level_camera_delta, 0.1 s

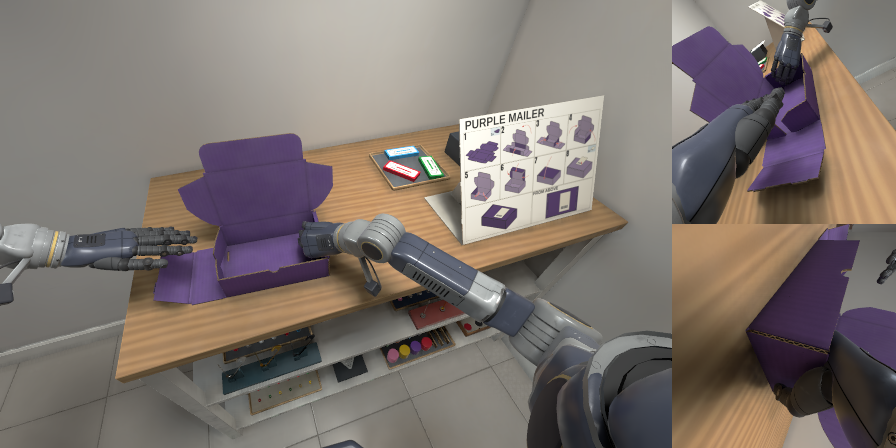R -39 549 472, -6 64 77, -98 12 -18, 5, tips 13 39 122, 21 59 125, 4 59 124, -12 58 121, -28 59 110. L -363 484 322, 25 97 6, -84 24 -48, 28, tips 55 -104 74, 27 -141 100, 4 -153 102, -18 -145 98, -40 -122 86. Base. Head -13 46. Camera 571, 0 72 69, 100 0 0

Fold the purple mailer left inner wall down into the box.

R501509503502500500495t504516493i499492496m500498499r500498499l500501500 L445494484493488518500t501500501i500497496m500500500r500500500l500498498 B500500500
